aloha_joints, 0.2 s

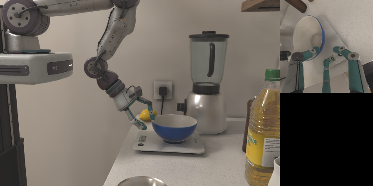R joints -6 71 141 -72 169, 407 35 90, 65 6 -76, -72 -27 -64, 38, tips 0 -26 123, 22 13 123, -22 13 123. Torso joints 863. Camera 478 -724 329, -11 98 -19, 99 12 0
[-0.097, 1.233, 2.455, -1.262, 2.945, 0.32, 0.000, -0.026, 0.123, 0.022, 0.013, 0.123, -0.022, 0.013, 0.123, 0.863]

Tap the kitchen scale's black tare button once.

[-0.062, 1.291, 2.430, -1.233, 2.942, 0.32, 0.000, -0.026, 0.123, 0.022, 0.013, 0.122, -0.022, 0.012, 0.122, 0.863]
